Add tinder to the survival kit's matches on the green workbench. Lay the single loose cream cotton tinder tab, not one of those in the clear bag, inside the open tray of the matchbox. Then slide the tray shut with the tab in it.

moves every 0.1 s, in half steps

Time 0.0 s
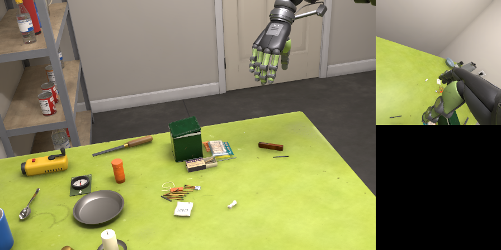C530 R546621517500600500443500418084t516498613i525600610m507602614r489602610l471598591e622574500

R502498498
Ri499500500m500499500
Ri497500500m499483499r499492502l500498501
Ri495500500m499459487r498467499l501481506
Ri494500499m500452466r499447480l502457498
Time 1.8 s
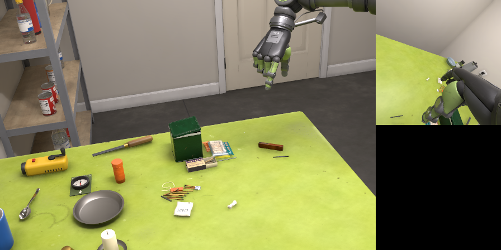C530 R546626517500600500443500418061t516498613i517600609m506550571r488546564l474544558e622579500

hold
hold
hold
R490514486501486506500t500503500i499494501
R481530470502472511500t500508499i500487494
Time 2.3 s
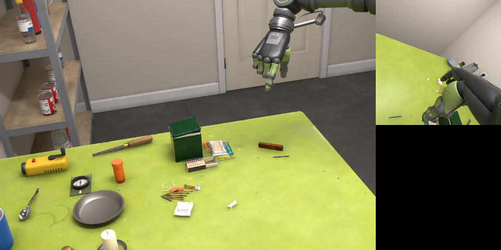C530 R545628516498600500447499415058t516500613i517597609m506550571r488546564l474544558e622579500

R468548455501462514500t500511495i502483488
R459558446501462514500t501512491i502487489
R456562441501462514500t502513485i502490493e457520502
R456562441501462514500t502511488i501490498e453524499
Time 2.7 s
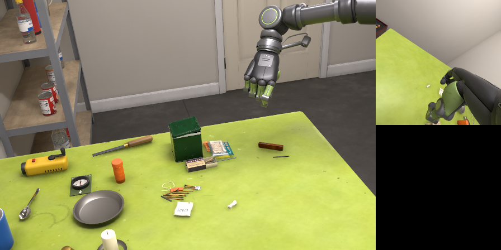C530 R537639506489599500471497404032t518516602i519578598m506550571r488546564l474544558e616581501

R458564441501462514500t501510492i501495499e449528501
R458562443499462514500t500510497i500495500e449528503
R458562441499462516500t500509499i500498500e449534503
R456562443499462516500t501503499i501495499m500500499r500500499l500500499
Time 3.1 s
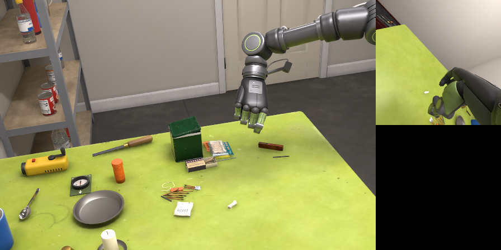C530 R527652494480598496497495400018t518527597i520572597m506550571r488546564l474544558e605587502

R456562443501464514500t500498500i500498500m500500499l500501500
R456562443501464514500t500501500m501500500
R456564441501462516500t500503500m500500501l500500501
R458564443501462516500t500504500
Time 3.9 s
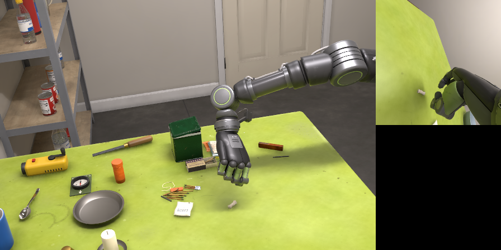C530 R511677474468593485542501409007t519534595i521565596m506550569r488546563l475544557e586613503

R489538482
R494526489
R497512493
R500506498
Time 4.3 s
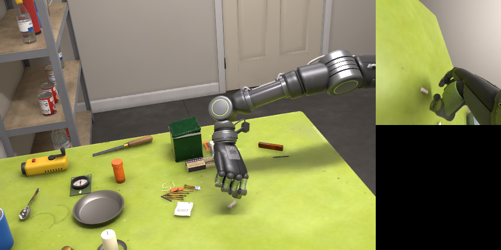C530 R509682471467593485542501409013t518531598i520570598m506550571r488546564l474544558e583619504

hold
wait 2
R502498500
R502500500
R506512503
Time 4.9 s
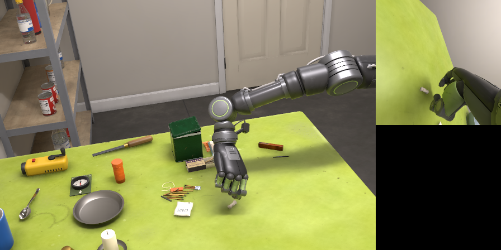C530 R509683471467593485542501409013t518531598i520570598m506550571r488546564l474544558e583619504

R507526505
R509532506
R507530505
R506522503
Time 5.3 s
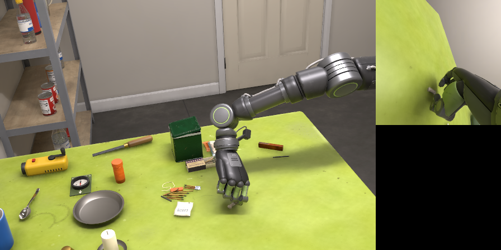C530 R510689472467593485542501409013t518531598i520570598m506550571r488546564l474544558e583620504

R504516501
hold
hold
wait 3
R504496501
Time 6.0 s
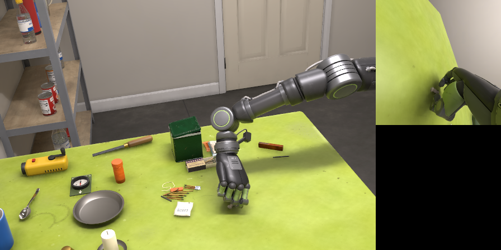C530 R510691472467593485542501409013t518531598i520570598m506550571r488546564l474544558e583622504

hold
R504496501
R504496501
hold
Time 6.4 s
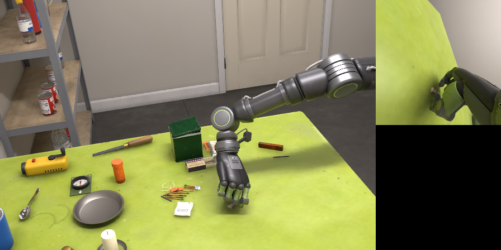C530 R510690472467593485542501409013t518531598i520570598m506550571r488546564l474544558e583621504

hold
hold
R502502500
R502508500
R502510500
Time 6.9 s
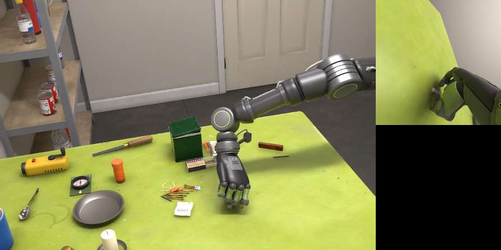C530 R510691472467593485542501409013t518531598i520570598m506550571r488546564l474544558e583621504

R502510500
R504508499
R504510499
R502510498
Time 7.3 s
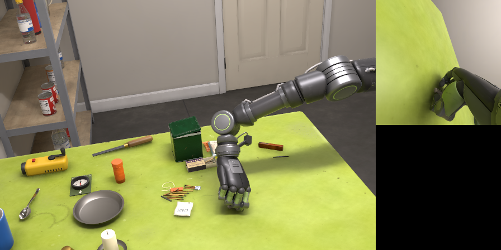C530 R510693472467593485542500409013t518531597i520570597m506550571r488546564l474544558e583623504

R502498500
Ri500501500
hold
hold
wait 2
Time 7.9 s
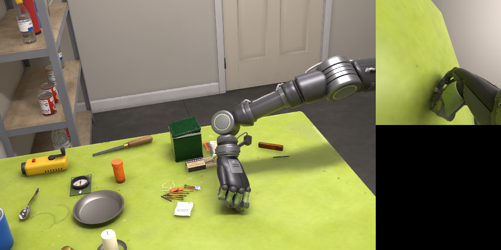C530 R510693472467593485542501409014t518531597i520571597m506550571r488546564l474544558e583623504

hold
Rt500505500i500495500
hold
R502500500
Ri501495499
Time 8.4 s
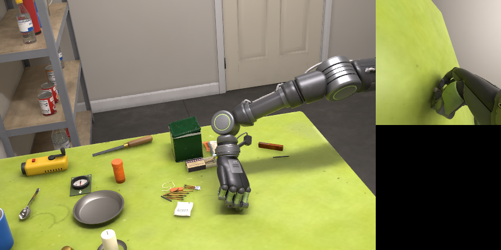C530 R510693472467593485542501409007t518535597i521566597m506550571r488546564l474544558e583623504

Ri501495499
Ri501495499
Rt500502500i500495499
Ri500495499
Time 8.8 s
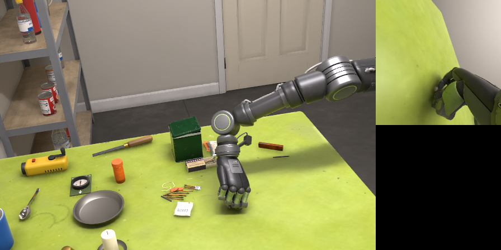C530 R510693472467593485542501409002t518537597i522560596m506550571r488546564l474544558e583623504

Rt501502501i501496499
Rt501504501i501495499
Ri501496498
Rt500505500i500496498
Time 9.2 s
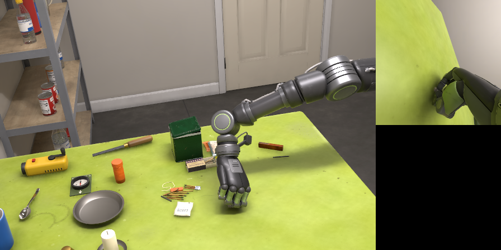C530 R510693473467593485542501409000t518539598i523556595m506550571r488546564l474544558e583623504

Rt500505500i500497499
Rt500501499i500499499
Rt501504498i501496498m500500499r500500499l500500499
Rt501505497i501495497m500500497r500500497l501500498
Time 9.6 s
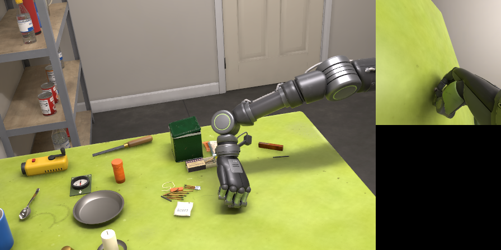C530 R510693473467593485542501409000t518540598i523556595m506550570r488546563l474544558e583623504

hold
Rm500500497l501500498
Rm500500497r500500498l500500498
R502498500r500500498l500500498
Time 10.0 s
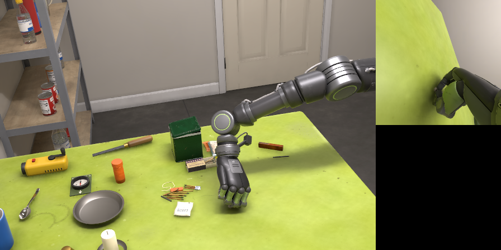C530 R510693472467593485542501409000t518540597i522555596m507550566r488546560l475544555e583623504

Ri501496497m500500497r500500498l500500498
Rr500500498l500500498
Rt501504498m500500498r500500498
Rr500501498
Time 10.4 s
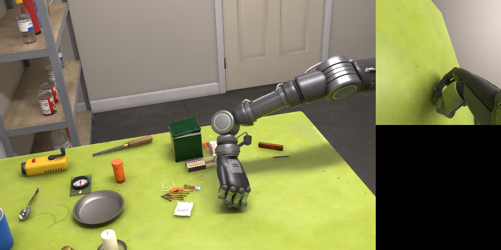C530 R510693472467593485542501409000t518540597i523556596m507550564r488546558l474544553e583623504

R502490498i501497498l500501499
R502480498t501503499m500500501r500501500l500501500
R502468498i500497498r500500501
R504460501m500500502l500500501
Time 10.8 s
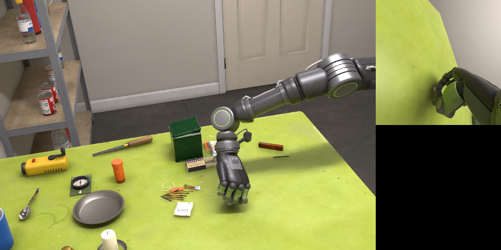C530 R510689472467593485542501409000t518540597i523556596m507550564r488547558l474545553e583621504

R504452501r500500501
R502450500
R502466500
hold
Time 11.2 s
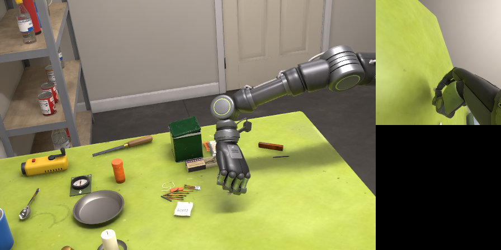C530 R510682472467593485542501409000t518540598i522556596m507550565r488547558l474545554e584616504

hold
R502498500
hold
hold
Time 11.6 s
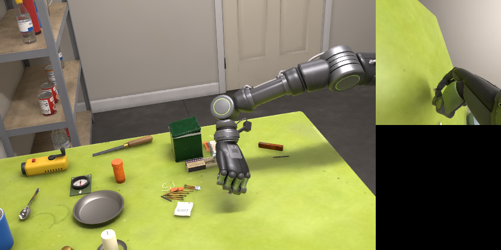C530 R510682472467593485542501409000t518540598i522556596m507550565r488547558l474545554e584616504

hold
R496496522500514502500
R491492545499528504500
R484488572499536506500
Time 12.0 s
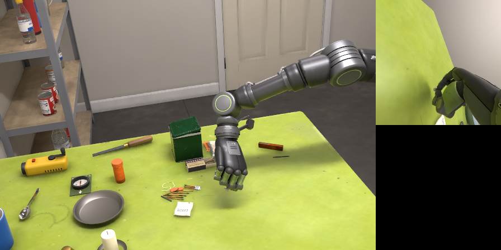C530 R509681478464593489531501405000t518540598i522556596m507550565r488547558l474545554e585613504

R482486586499536506500e505468515
R476486597499536504500
R476486595499536504500
R476486595501538506500t501504497m500500499
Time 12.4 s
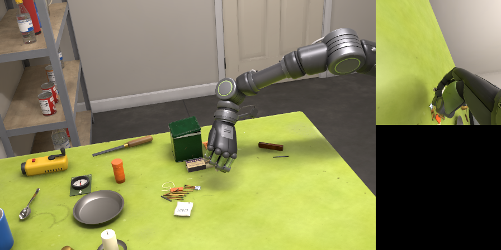C530 R504679497460592498507500400000t518540598i522556595m507550565r488547558l474545554e586607509

R478488594501538506500t501503498
R477494589501538506500e496494520
R479504579499536504500t500503498m500500501
R485518560501536504500
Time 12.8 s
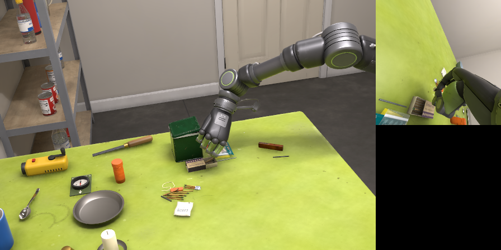C530 R499679514458590508482500402000t518540598i522556595m507550565r488547558l474545554e586605513

R490526541501534506500
R496526524501522504500
R497520514500510502500
R499512508
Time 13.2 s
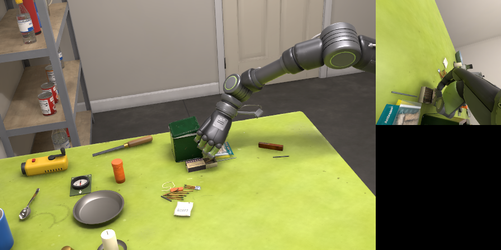C530 R498684519457589514469500405000t518540598i523555595m507550565r488547558l474545554e585605514

R501506504
hold
hold
hold
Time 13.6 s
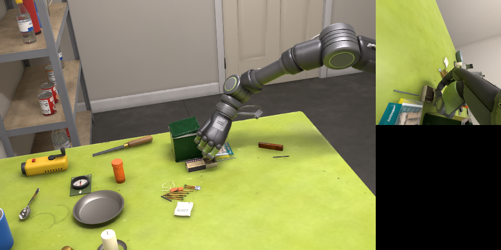C530 R498684519457589514469500405000t518540598i523555595m507550565r488547558l474545554e585606514

hold
hold
hold
hold
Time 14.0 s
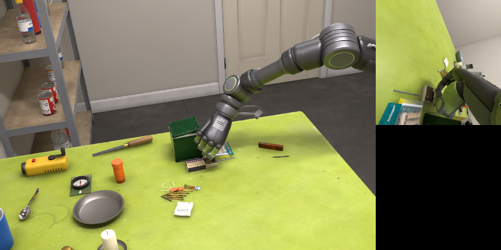C530 R498684519457589514469500405000t518540598i523555595m507550565r488547558l474545554e585606514

hold
hold
hold
hold
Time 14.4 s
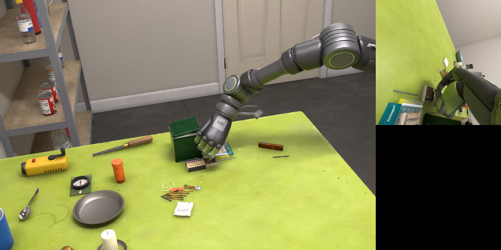C530 R498684519457589514469500405000t518540598i523555595m507550565r488547558l474545554e585606514

R502500500
R502504500
R500506502
R500508502
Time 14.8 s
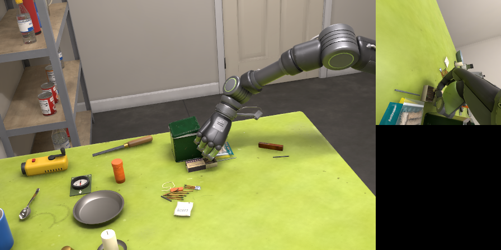C530 R498685519457589514469500405000t518540598i523555595m507550565r488547558l474545554e585606515

R502508502
R502508502
R502508502
R502508500
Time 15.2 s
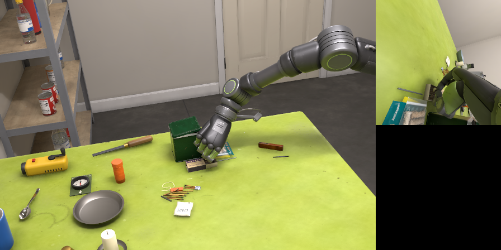C530 R497687520457589514469500405000t518540598i523555595m507550565r488547558l474545554e584607515

R502508498
R502508498
R504506501
R506502501
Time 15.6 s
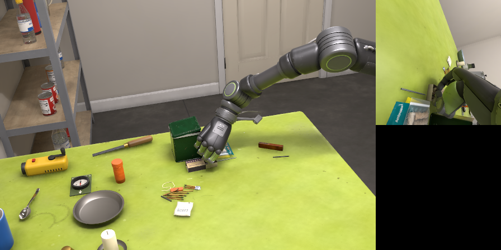C530 R498689520457589514469500405000t518540598i523555595m507550565r488547558l474545554e584608516

R508500501
R508498501
hold
hold
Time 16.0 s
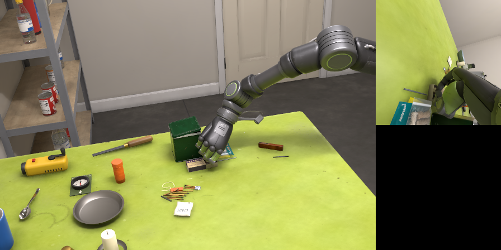C530 R499689520457589514469500405000t518540598i523555595m507550565r488547558l474545554e584607516

hold
Rl500500501
Rt501502498i500499499m500500501r500500501
R504498499t501499499i499504501m500500503r500500502l500500501
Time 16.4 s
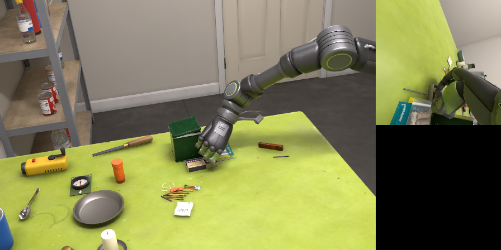C530 R499689520457589514469500405000t518539598i523555595m507550566r488547559l474545554e584607516

Rt501497500i499509502m500499503l500500502
Rt501496500i499510502m500499503r500500502
Rt500497500i499507501m500500502r500499504l500499503
Rm500501502
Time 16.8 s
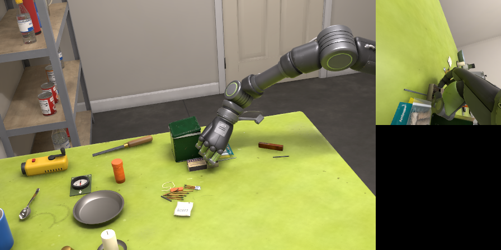C530 R499689520457589514469500405005t519536597i521565597m507549569r488546562l474544557e584607516

hold
hold
R502492500
R502484500
